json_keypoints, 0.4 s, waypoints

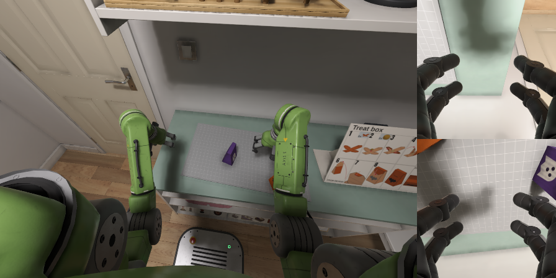R 498 -187 958, 21 -1 -98, 13 99 2, 59, tips 19 -38 146, 18 38 147, -18 38 147, -18 -38 147. L 481 277 950, 40 0 -91, 0 100 0, 60, tips 18 38 146, 18 -38 146, -18 -38 146, -18 38 146. Base. Camera 105 11 1530, 58 9 -81, 15 -99 0
{"right": {"points": [473.0, -185.9, 1074.8, 493.3, -226.3, 956.8, 503.3, -147.5, 958.3], "thumb": [18.9, -37.5, 146.4], "index": [18.4, 37.9, 146.8], "middle": [-18.4, 37.6, 146.6], "ring": [-18.4, -37.9, 146.6]}, "left": {"points": [432.0, 277.1, 1060.1, 480.8, 317.3, 950.5, 480.4, 237.4, 950.2], "thumb": [18.3, 37.9, 146.5], "index": [18.4, -38.0, 146.4], "middle": [-18.4, -37.6, 146.4], "ring": [-18.4, 38.1, 146.5]}, "base": [0.0, 0.0, 0.000]}

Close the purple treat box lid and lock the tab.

{"done": true}
